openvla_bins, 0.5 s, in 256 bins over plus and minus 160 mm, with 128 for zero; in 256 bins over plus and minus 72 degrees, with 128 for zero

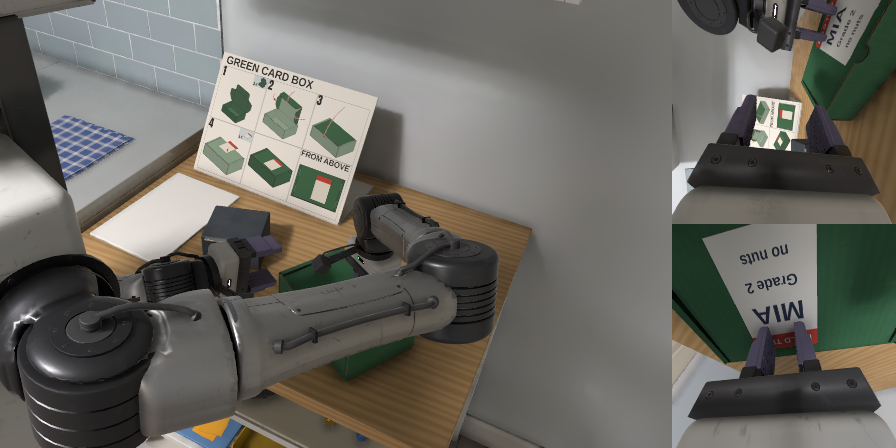R 61 122 1078, -6 78 62, -55 -54 63, 26. L -116 65 1007, 81 -18 55, -18 82 54, 63. Base. Camera 838, 7 -79 -62

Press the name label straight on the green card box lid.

128 128 128 128 128 128 72 120 112 132 128 128 128 216 128 128 128
